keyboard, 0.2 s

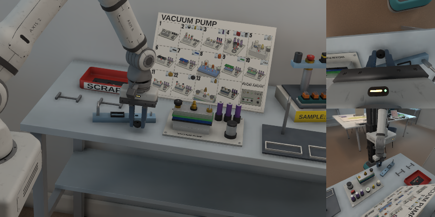R -19 830 1479, 1 100 1, -99 1 15, 24. Base. Camera 863, 3 46 89, 100 -7 0

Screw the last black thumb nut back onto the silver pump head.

> d1 r43 w1 x8
